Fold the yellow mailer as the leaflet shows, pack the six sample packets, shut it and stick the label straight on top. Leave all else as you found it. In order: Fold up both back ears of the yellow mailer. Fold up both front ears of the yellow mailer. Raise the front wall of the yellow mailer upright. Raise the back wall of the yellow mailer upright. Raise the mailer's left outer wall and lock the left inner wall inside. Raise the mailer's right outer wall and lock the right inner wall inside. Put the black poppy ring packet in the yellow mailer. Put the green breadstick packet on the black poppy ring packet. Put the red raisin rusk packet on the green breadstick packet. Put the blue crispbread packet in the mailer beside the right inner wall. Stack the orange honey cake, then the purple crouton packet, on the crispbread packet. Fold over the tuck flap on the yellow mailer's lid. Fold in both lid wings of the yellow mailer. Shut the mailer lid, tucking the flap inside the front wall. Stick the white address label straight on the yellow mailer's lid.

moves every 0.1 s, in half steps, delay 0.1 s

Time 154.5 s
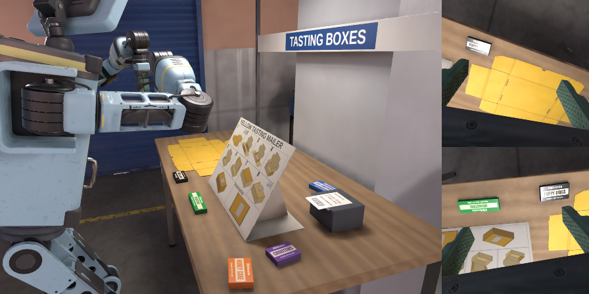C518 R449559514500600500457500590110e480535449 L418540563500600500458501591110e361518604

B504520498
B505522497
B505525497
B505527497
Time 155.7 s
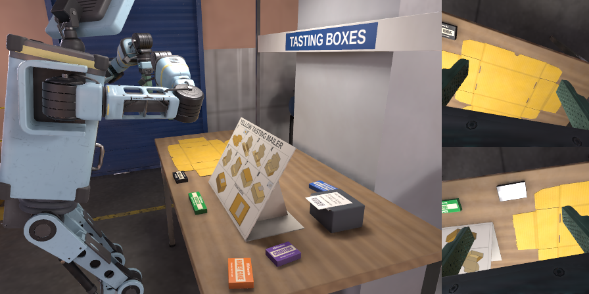C518 R442559548500600500460500592110e472535481 L413540599500600499461501592110e358518640

B508538495
B508539495
B508540495
B509540495
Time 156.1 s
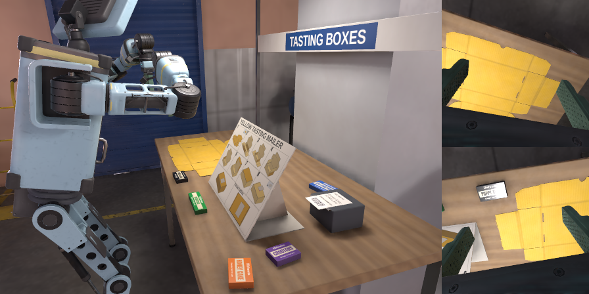C518 R440559564500600500461500592110e468535497 L411539615500600500462500593110e357518656

B509540495
B508540495
B508540494
B509540494
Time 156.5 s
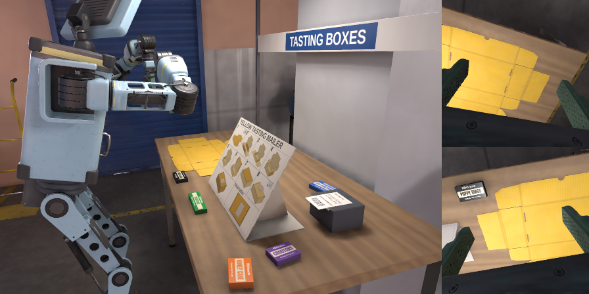C518 R437560580500600500463500593110e465535513 L410540632500600499464501593110e356518674

B508540495
B508539496
B508539495
B508537495
